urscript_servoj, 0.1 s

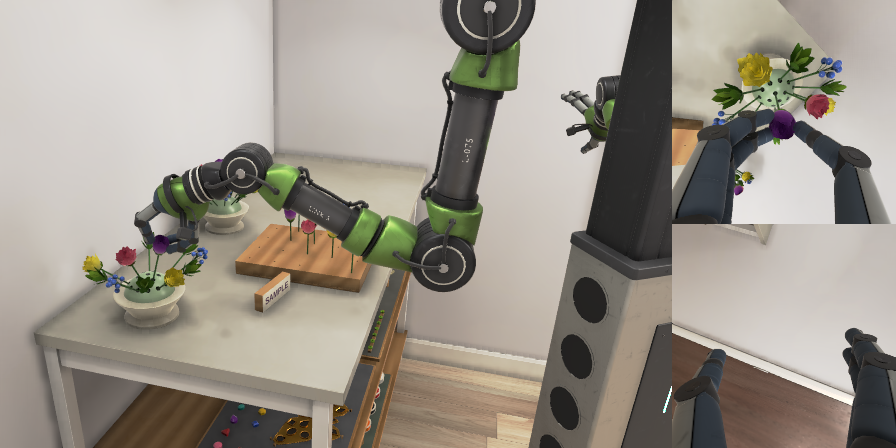R joints 17 -6 138 -13 -92 -19, 537 -380 1162, 94 -25 -22, 29 31 90, 126, tips 0 -75 146, 12 74 147, -12 74 147. L joints 64 -3 120 -6 -50 -145, 332 669 1037, 46 34 -82, -4 93 37, 20, tips 0 19 145, 12 -19 146, -12 -17 146. Torso joints 708. Base. Camera -649 676 1471, 87 -30 -39, -31 -95 3
servoj([0.2989, -0.1039, 2.4116, -0.2193, -1.6096, -0.3386]) # right
rq_move(0) # right
set_thumb([0.000, -0.075, 0.146]) # right
set_index([0.012, 0.074, 0.147]) # right
set_middle([-0.012, 0.074, 0.147]) # right
servoj([1.1173, -0.0530, 2.0899, -0.1016, -0.8709, -2.5372]) # left
rq_move(215) # left
set_thumb([0.000, 0.019, 0.145]) # left
set_index([0.012, -0.019, 0.146]) # left
set_middle([-0.012, -0.017, 0.146]) # left
set_torso([0.708])
set_base([0.000, 0.000, 0.0000])

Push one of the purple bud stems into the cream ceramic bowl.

servoj([1.1080, -0.0537, 2.0540, -0.1169, -0.8353, -2.5211]) # left
rq_move(245) # left
set_thumb([0.000, 0.013, 0.143]) # left
set_index([0.012, -0.013, 0.145]) # left
set_middle([-0.012, -0.013, 0.145]) # left
set_base([0.000, 0.000, 0.0001])
